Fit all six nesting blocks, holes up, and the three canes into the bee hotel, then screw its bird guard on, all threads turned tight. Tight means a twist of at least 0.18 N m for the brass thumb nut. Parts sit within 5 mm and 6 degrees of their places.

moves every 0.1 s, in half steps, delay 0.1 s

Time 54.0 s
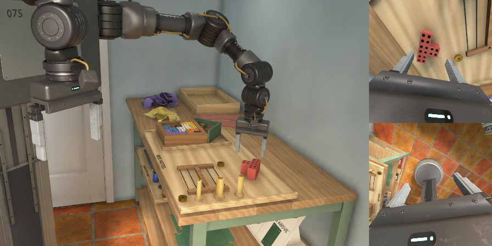C519 R448566398500600500444500417110e425478344 L564628530500600500408500540079e526521559

L502504499499500498500
hold
hold
hold
hold
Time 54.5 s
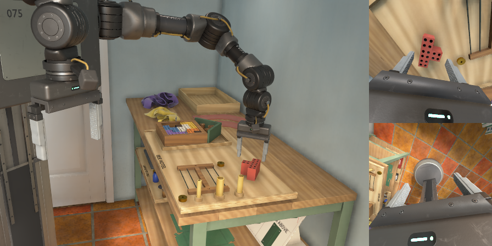C519 R447565398500600500444500417110e425478344 L564629530500600500408501540079e526521559

L500510500
L498522501
L498530501
L500528500500500500460
L500518500500500500460
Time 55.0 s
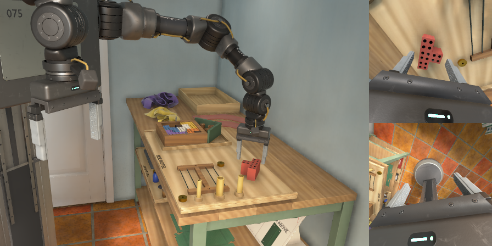C519 R448565398500600500444500417110e425478344 L564634530500600500408500540079e526524557

L500508500500500500460
L499500498500500500460
L499500498500500500490
L500500500500500500490
L498496501500500500490
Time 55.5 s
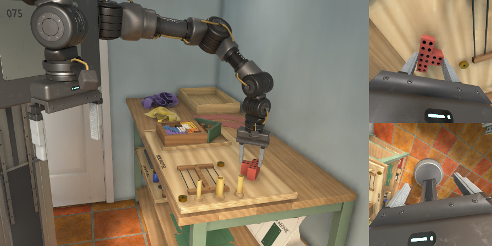C519 R448565398500600500444500417110e425478344 L564635530500600500408500540058e526525557

L494482508500494500500
L486466517500486500500
L467456541500470500500
L446456563499454498500
L432462583500442500500
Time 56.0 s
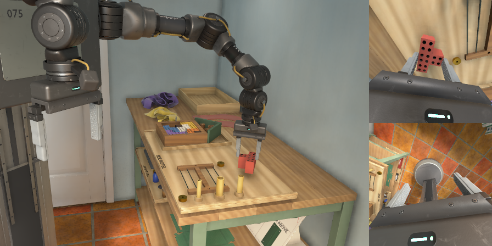C519 R448566398500600500444500417110e425478344 L560629535500600500404500527058e524522563

L427466587500438500500
L425470588500436500500
L425470588500436500500
L425470588498436501500
L425470588498436501500e404494575
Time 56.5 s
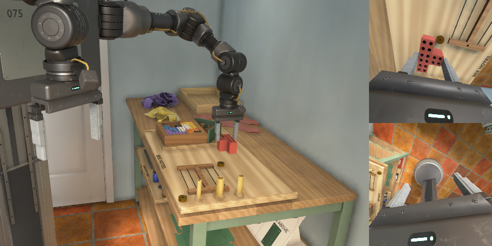C519 R448565398500600500444500417110e425478344 L540620558501600500405501468058e501517591

L424472590498434501500e397500573
L425472588500436500500e393504566
L427472590500436500500e390502558
L427470587500436500500e392502549
L425470588500434500500
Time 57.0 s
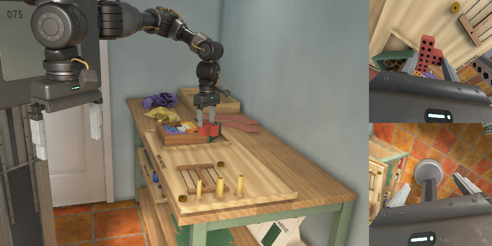C519 R448565398500600500444500417110e424478344 L524614578501600500432501427058e480517605

L425470588500434500500e398480533
L425472591500436500500
Re500500500 L425472591500436500500e408462517
L425472588500436500500e412462511
L425472588501436502500
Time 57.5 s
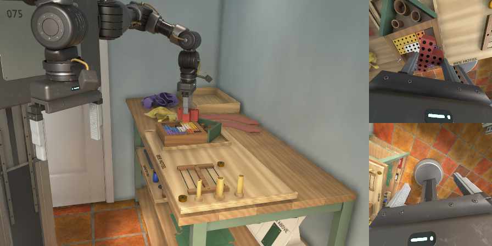C519 R448565398500600500444500417110e425478344 L505607600501600500481500402058e453512613

L428484586500436500500
L432504583500440500500
L454544557500460500500
L479576525500482500500
L498578504e510550499
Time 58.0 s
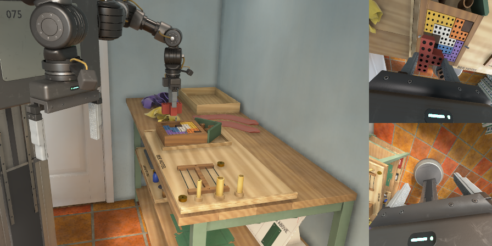C519 R447565398500600500444500417110e424478344 L490609618501600500526500403058e436509613

L503560500
L502530499
L499510498
hold
hold
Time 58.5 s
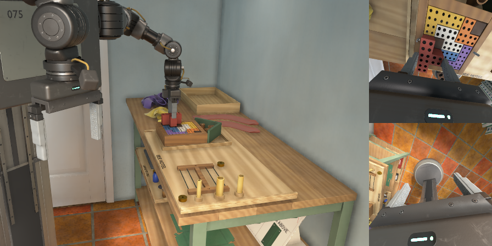C519 R448565398500600500444500417110e424478344 L490620618501600500527500404058e439517613

hold
L500500500
L497502500
L497504500
L497506500
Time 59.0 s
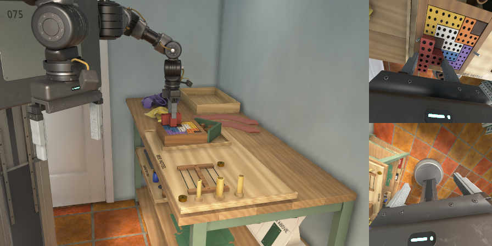C519 R448565398500600500444500417110e424478344 L490620618501600500526500404058e438517613

L500506500
L500508500
L500510500
L500512500
L500512500
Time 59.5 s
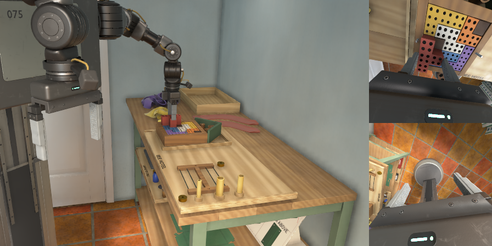C519 R448565398500600500444500417110e424478344 L490622618501600500526500404058e439518613

L500510500
L499510498
L499510498
L500512500
L500510500
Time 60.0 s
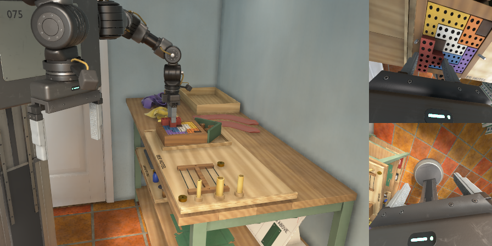C519 R448565398500600500444500417110e424478344 L490625618501600500527500404058e440520613

L500512500
L500510500
L500510500
L500510500
L499512498
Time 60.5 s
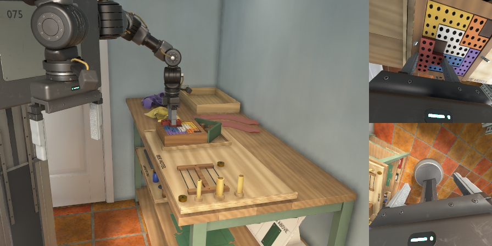C519 R448565398500600500444500417110e424478344 L490628618501600500526500404058e440522613

L499512498
L500508500
hold
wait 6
L499498498500500500510
L499498498500500500508
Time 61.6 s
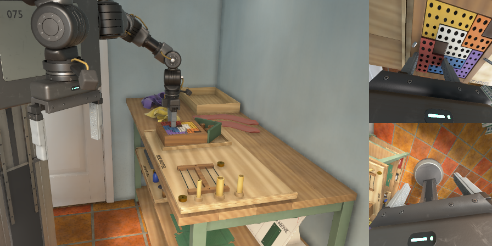C519 R448565398500600500444500417110e424478344 L490630618501600500526500404058e441523613

hold
hold
L500488500
L498468501500500503500
L508452485500504503500
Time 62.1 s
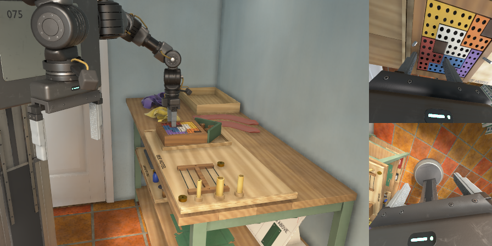C519 R448565398500600500444500417110e424478344 L490629618501600500526500404066e441523613

L525450458498512501500
L542460428500522500500
L552478412500528500500e550498497
L556492401500532500478e563508494
L557498397500532500500e573510491
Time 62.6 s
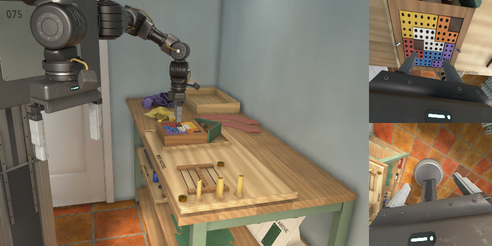C519 R447565398500600500444500417110e424478344 L498620604500600500512500401066e446517613

L555498394500532500500e587508485
L551498392500532500500e587506482
L548498389498532501500
L544500390498530501500
L544500390498532501500
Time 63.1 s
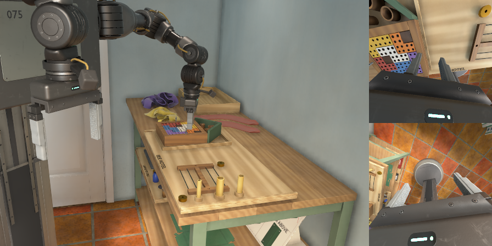C519 R447565398500600500444500417110e424478344 L512619576499600500482500402044e472519608

L541500390499532498500
L538498390499532498500
L536498387500530500500
L533498387500530500500
L532498385498532501500
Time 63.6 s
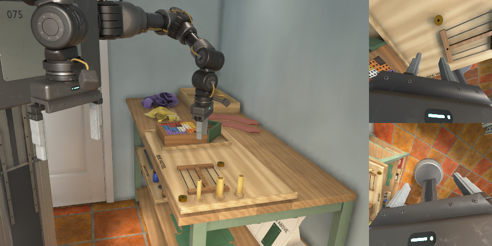C519 R447565398500600500444500417110e424478344 L521619551500600500459500409044e493517597

L527498386498532501500
L527498386500532500500
L523498384500532500500
L522498383499532498500
L519500382499532498500
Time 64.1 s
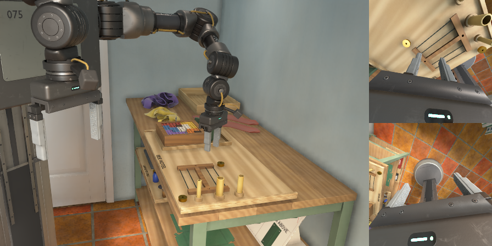C519 R448565398500600500444500417110e424478344 L528619523499600500436500423044e516517576

L516500382500534500500e561496386
L512502386500532500500
L511504392500530500500
L508512410498526501500
L504522436498520501500
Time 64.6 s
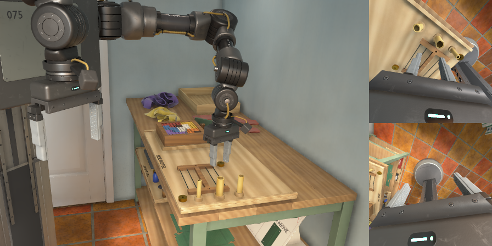C519 R448565398500600500444500417110e424478344 L531620495500600501417500444044e530518548

L502524465
L500514487499504498500
hold
hold
hold
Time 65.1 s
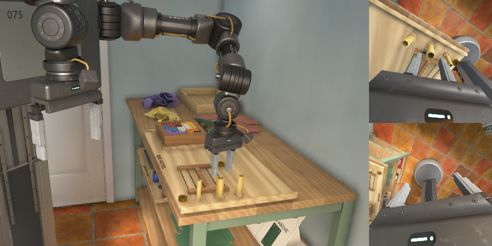C519 R448565398500600500444500417110e424478344 L532623488500600500414500450044e532520539

L500512500
L502526499502500499500
L500534500
L500532500
L498522501
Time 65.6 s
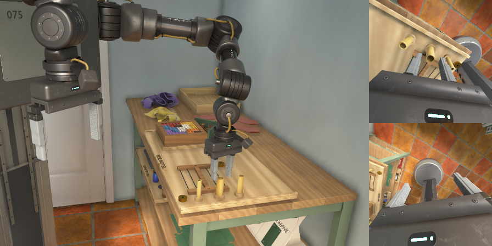C519 R448565398500600500444500417110e424478344 L532629488500600501414500450044e533524538

L500508500
hold
L500500500500500500460
L500500500500500500460
L500500500500500500460
L498498501500500500464
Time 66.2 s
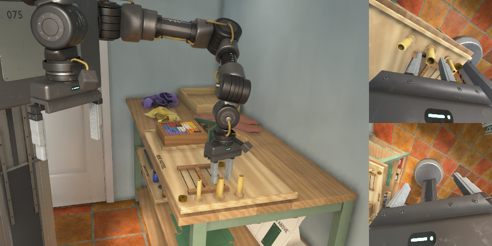C519 R448565398500600500444500417110e424478344 L532630488500600500414500450036e532525537

hold
hold
L500496500
L500478500
L501456504500498500500
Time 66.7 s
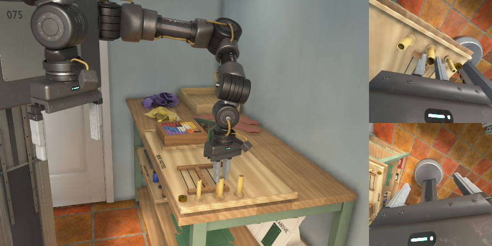C519 R448565398500600500444500417110e424478344 L532629489500600500414500450022e532524538

L502440530500492500500e493460542
L501436564500486500500e484456571
L503448594500480500500e471464600
L501466611500474500500e460476611
L504478620500472500500
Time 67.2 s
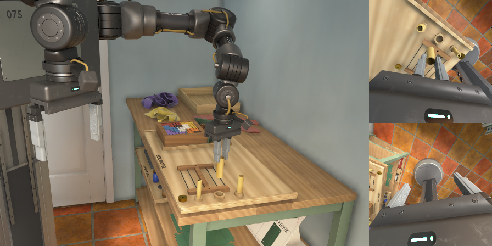C519 R447566398500600500444500417110e425478344 L532617501501600500419500441022e529516551

L504482620500472500500
L504482620501474502500
L504482620500474500500
L505484618500472500500
L505484621500472500500
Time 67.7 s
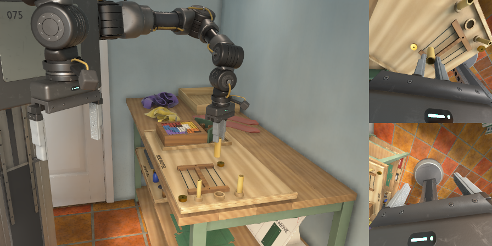C519 R448565398500600500444500417110e424478344 L533612531500600500435500424022e514515578

L504484620502472499500
L504482620502472499500
L504482617502472499500
L505484618501472502500
L504484620501474502500
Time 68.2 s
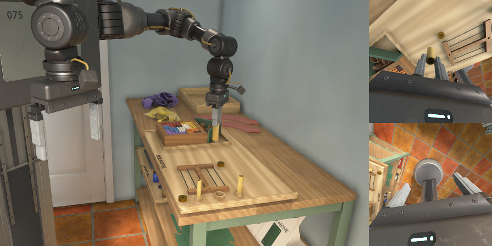C519 R448565398500600500444500417110e424478344 L534608560501600500455500410022e494517597

L504484620500474500500e449494532
L505484618502472499500e455476527
L505484618502472499500e466466518
Re500500500 L504482620502472499500e476466512
L505482618502474499500
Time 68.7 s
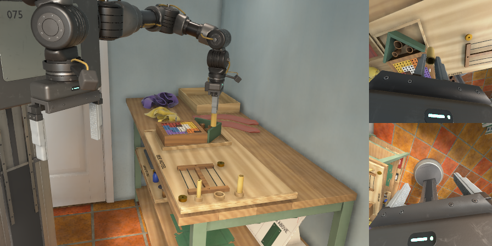C519 R448565398500600500444500417110e424478344 L535604590500600500477500403022e481514604

L505490621503472500500
L506502613500474500500
L505530593500478500500
L503556566502486499500
L501562536503492500500
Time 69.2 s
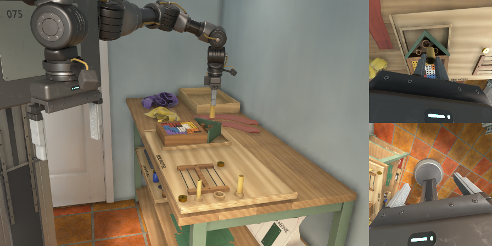C519 R447565398500600500444500417110e424478344 L536606616500600499498499400022e481511605

L500552513
L500530500
hold
hold
hold
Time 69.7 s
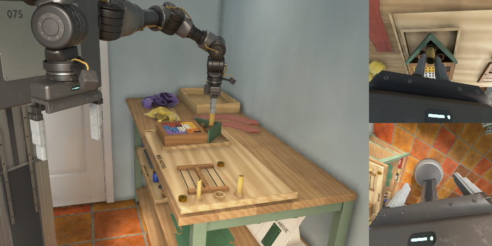C519 R448565398500600500444500417110e424478344 L536615619500600500501500400022e485513602

hold
L500500500
L502502499
L502504499
L500506500
L500508500
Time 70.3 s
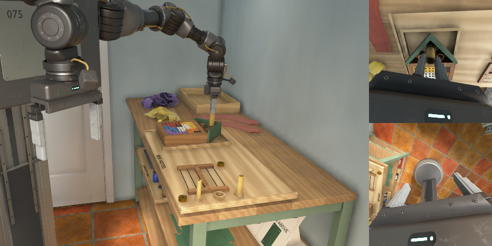C519 R448565398500600500444500417110e424478344 L536615619500600500501500400022e486514602

L500510500
L500510500
L499510498
L499512498
L499512498
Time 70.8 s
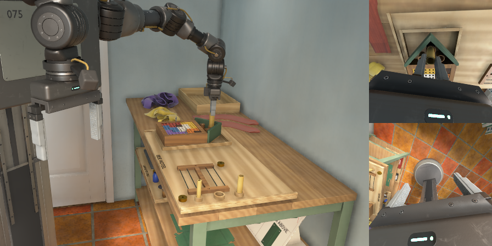C519 R448565398500600500444500417110e424478344 L536618619500600500501500400022e487514601

L500510500
L500510500
L500510500
L500510500
L500510500
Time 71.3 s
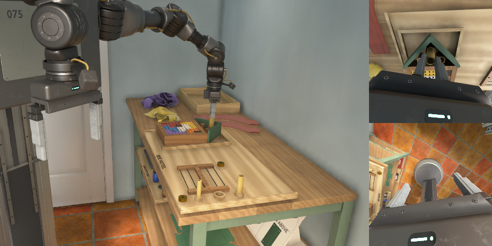C519 R448565398500600500444500417110e424478344 L536620619500600500501500400022e488515601

L500512500
L500512500
L500512500
L500510500
L500510500
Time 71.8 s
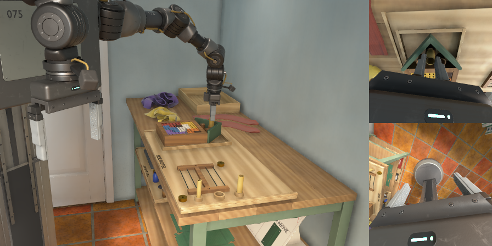C519 R448565398500600500444500417110e424478344 L536624619500600500501500400022e489516600

L497510500
L499510498
L500510500
L500510500
L500508500
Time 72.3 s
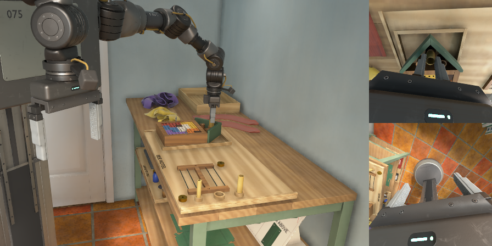C519 R448565398500600500444500417110e424478344 L536626619500600500501500400022e491516599

hold
L500502500
hold
hold
L499498498500500500510
L499498498500500500509
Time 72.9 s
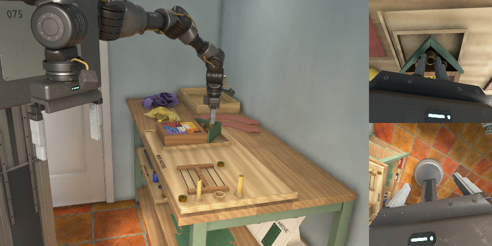C519 R448565398500600500444500417110e424478344 L536627619500600500501500400022e492517598

hold
hold
L500496500
L500480497
L501460489500502500500
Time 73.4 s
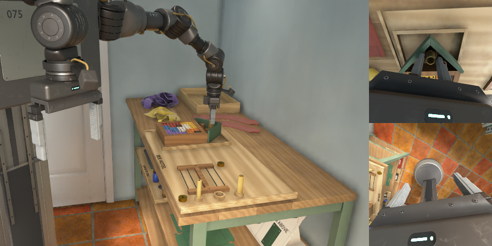C519 R448565398500600500444500417110e424478344 L536627619500600500501500400031e491517598

L502450459500508500500
L507454427500514500500
L509470399500518500500
L512484386500520500508
L512496383500520500500
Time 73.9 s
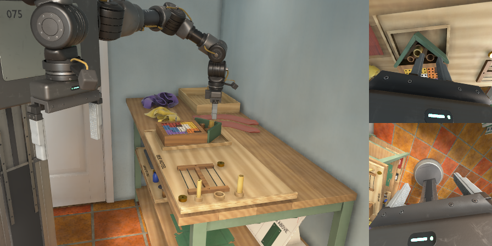C519 R447565398500600500444500417110e424478344 L537617607500600501493501400031e486513602

L512498380498520501500
L512500380498522501500
L509498383498522501500
L509498383500520500500
L509498380500520500500
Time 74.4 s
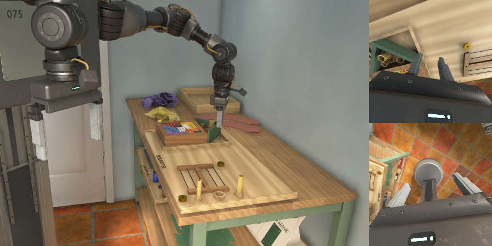C519 R448565398500600500444500417110e425478344 L540617578500600500475501403039e493515598

L511500382500522500500
L511500382498522501500
L512498383498520501500e560510444
L512498383500520500500e564508436
L511498382500522500500e565508428
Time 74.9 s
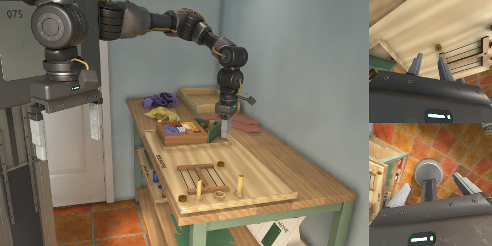C519 R448565398500600500444500417110e425478344 L543616549500600500458500409039e506518587

L511498382500522500500e561506426
L511498382500520500500
L511498382500520500500
L511500382500522500500
L510502384500522500500
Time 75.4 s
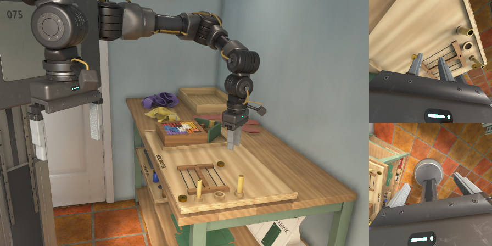C519 R448565398500600500444500417110e424478344 L546616517500600501441501419039e524520563

L510512390498520501500
L508524400498516501500
L505536431500512500500
L504540461
L501528486499504498500
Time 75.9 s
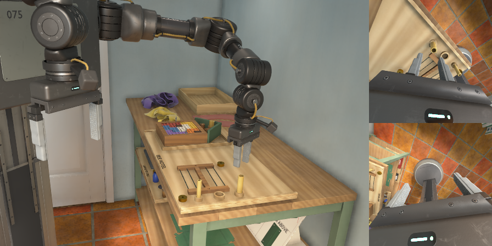C519 R448565398500600500444500417110e424478344 L548620495500600501431500428039e530524546

hold
hold
hold
L500500500
L500508500
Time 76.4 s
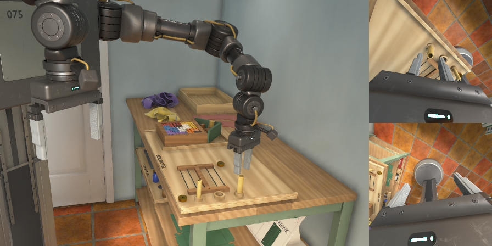C519 R447565398500600500444500417110e424478344 L549624493500600500429500429039e531526543

L501524502
L500536503e501514489
L500542503
L500534500
hold
